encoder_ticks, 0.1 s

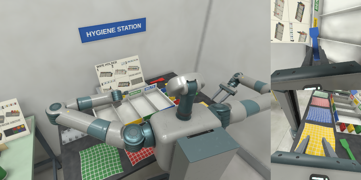R joints 71 93 -82 89 -41 93 -108, 377 -533 121, -13 76 -64, 99 17 0, 54. L joints 101 59 -99 143 -132 88 18, 570 283 195, 71 9 -70, -63 -34 -70, 23. Torso joints 664. Base. Camera -376 334 982, 78 -20 -60, -28 -96 -4
2855,3106,1112,3057,1586,3109,822,54,3200,2721,926,3679,548,3049,2257,23,664,0,0,2048

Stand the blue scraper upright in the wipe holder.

2855,3106,1111,3056,1586,3108,820,54,3232,2613,914,3690,586,3093,2215,1,665,0,0,2048
